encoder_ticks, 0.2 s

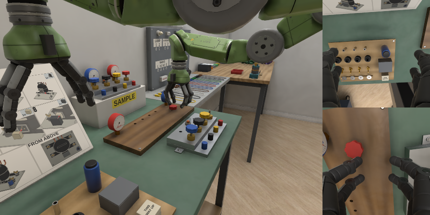R joints 1 9 32 57 139 121 -41, 555 -203 52, 0 0 -100, -100 3 0, 46, tips 18 -31 147, 18 31 146, -18 31 147, -18 -31 147. L joints 16 -2 72 40 124 142 -161, 529 323 193, 0 0 -100, 0 -100 0, 126, tips 18 74 147, 18 -74 147, -18 -74 147, -18 74 147. Torso joints 838. Base. Camera 156 473 323, 55 -76 -35, -81 -59 0
2057,2156,2411,2692,3625,3428,1583,46,18,-31,147,18,31,146,-18,31,147,-18,-31,147,2226,2025,2870,2501,3463,3666,213,126,18,74,147,18,-74,147,-18,-74,147,-18,74,147,838,0,0,2048

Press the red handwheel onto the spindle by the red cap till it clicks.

2072,2237,2369,2603,3672,3343,1359,46,18,-31,147,18,31,146,-18,31,147,-18,-31,147,2226,2024,2871,2501,3463,3666,213,126,18,74,147,18,-74,147,-18,-74,147,-18,74,147,838,0,0,2048
